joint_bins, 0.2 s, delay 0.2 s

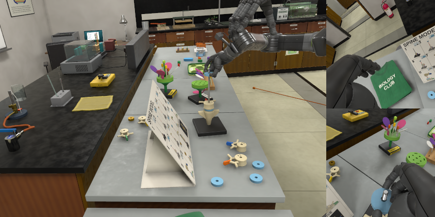R joints 64 72 -56 116 40 -100 128, 475 -445 272, 50 4 -86, 9 -100 0, 24, tips 17 20 106, 16 74 107, 7 45 64, -10 43 57, -22 41 51. L joints 108 6 -58 73 62 -111 57, 500 -5 522, 0 0 -100, -100 0 0, 96, tips 15 12 123, 21 -106 124, 4 -106 125, -13 -107 122, -28 -104 102. Torso joints 386. Base. Camera 857 669 638, -13 -90 -40, -98 18 -7

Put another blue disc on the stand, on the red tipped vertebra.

112 126 121 125 115 141 140 24 128 128 128 128 128 128 128 128 128 128 128 128 128 128 128 128 128 128 128 128 128 128 255 128 128 128 128 128 128 128 128 128 128 128 128 128 128 128 128 128 128 128
